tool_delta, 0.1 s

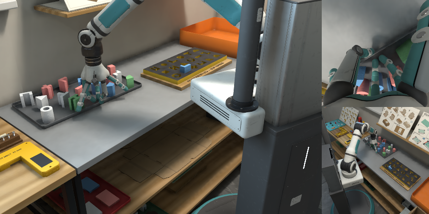R -255 602 1166, 1 100 0, -72 1 69, 19, tips 0 -17 146, 113 -36 129, 10 14 147, -11 14 147, -113 -36 129. Base. Camera 1410, -1 48 88, 100 2 0

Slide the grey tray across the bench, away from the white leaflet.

R500500508500500500501t500500500i500500500m499499500r500500500l500500500 B500500500
